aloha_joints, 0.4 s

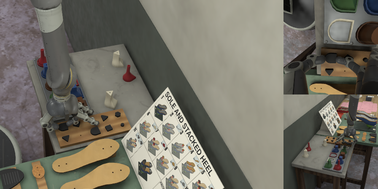R joints 24 66 -9 102 31 17 -78, 483 -258 21, 1 0 -100, 98 20 1, 29, tips 0 -27 158, 30 122 159, 0 25 159, -30 124 158. Torso joints 961. Base. Camera 401 -1342 1437, 22 64 -74, 97 -20 12
[0.411, 1.152, -0.159, 1.777, 0.547, 0.298, -1.355, 0.19, 0.000, -0.027, 0.158, 0.030, 0.122, 0.159, 0.000, 0.025, 0.159, -0.030, 0.124, 0.158, 0.961, 0.000, 0.000, 0.000]

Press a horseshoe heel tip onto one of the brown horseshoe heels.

[0.410, 1.144, -0.161, 1.782, 0.544, 0.301, -1.355, 0.08, 0.000, -0.025, 0.156, 0.030, 0.113, 0.167, 0.000, 0.021, 0.158, -0.030, 0.114, 0.166, 0.961, 0.000, 0.000, 0.000]
